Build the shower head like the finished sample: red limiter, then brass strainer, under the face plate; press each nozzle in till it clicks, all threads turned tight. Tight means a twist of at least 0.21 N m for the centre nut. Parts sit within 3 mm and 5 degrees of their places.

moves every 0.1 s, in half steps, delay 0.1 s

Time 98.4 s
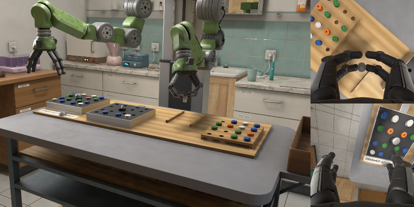C514 R384556605500600500597500477126t518426647i518574647m482574647r482426647e438514656 L531569546508593463402501481005t518513628i518492627m482483630r482516630e559541633

L393500510501512502500
L393498510501510502500
L395498510499510502500
L395498510499510502500
L394498512499512502500
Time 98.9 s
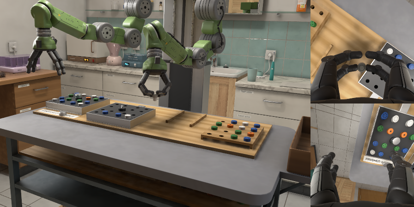C514 R384556605500600500597500477126t518426647i518574647m482574647r482426647e438514656 L499569549504593463400501491005t518513628i518492627m482483630r482516630e544538625

L395498510499512502500
L393498510499510502500
L393498510499510502500
L395498510499512502500
L397500509499512504500
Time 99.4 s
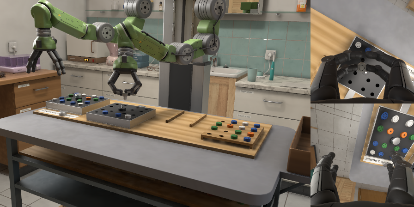C514 R384556605500600500597500477126t518426647i518574647m482574647r482426647e438514656 L470569551501593462400501501005t518513628i518492627m482483630r482516630e527532620

L400506507499512504500
L417526506499510502500
L440546505
L468556501
L490550499
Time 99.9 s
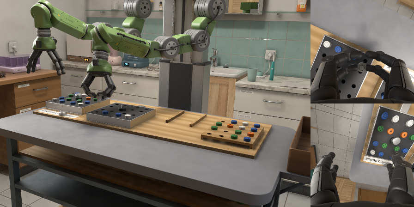C514 R384556605500600500597500477126t518426647i518574647m482574647r482426647e438514656 L447576553498593462400501508005t518513628i518492627m482483630r482516630e514527617

L502532499
hold
hold
L504498501
hold
